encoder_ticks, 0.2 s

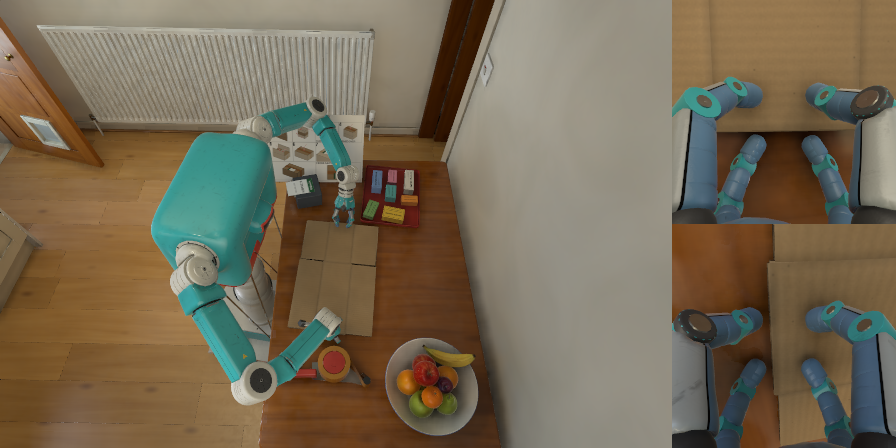R joints 51 55 -77 105 71 -60 12, 389 -217 767, -1 21 -98, 66 73 15, 44, tips 0 -29 123, 29 0 123, 0 28 123, -29 0 123. L joints 37 66 -66 109 -95 47 -91, 363 243 775, 2 -48 -88, -67 -66 35, 44, tips 0 29 123, 29 0 123, 0 -29 124, -29 0 123. Torso joints 465. Base. Camera 478 -665 2129, -9 55 -83, 98 17 1
2631,2675,1173,3245,2859,1365,2188,44,0,-29,123,29,0,123,0,28,123,-29,0,123,2469,2796,1292,3283,963,2577,1009,44,0,29,123,29,0,123,0,-29,124,-29,0,123,465,0,0,2048

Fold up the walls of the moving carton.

2634,2666,1173,3247,2853,1362,2199,45,0,-29,123,28,0,123,0,29,123,-29,0,123,2485,2789,1278,3290,954,2574,1032,44,0,29,123,29,0,123,0,-29,123,-29,0,123,465,0,0,2048
